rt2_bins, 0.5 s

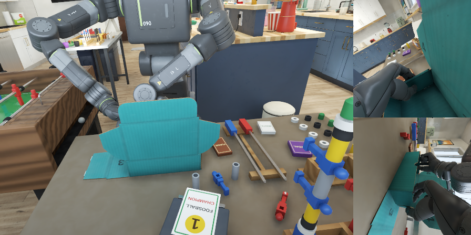R 537 -33 59, 78 14 -60, -7 99 14, 25, tips 15 29 124, 24 75 125, 6 62 124, -10 41 65, -22 40 59. L 512 177 46, 19 25 -95, 15 -96 -22, 5, tips 16 -41 122, 24 -62 125, 6 -60 125, -10 -44 56, -22 -42 51. Base. Camera 1056 201 450, -87 -12 -48, -11 99 -5

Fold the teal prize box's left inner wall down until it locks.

0 120 126 128 129 139 125 179 128 130 128 128 124 128 128 127 128 128 128 128 128 128 128 128 128 128 128 128 128 255 128 128 128 128 128 128 128 128 128 128 128 128 128 128 128 128 128 128
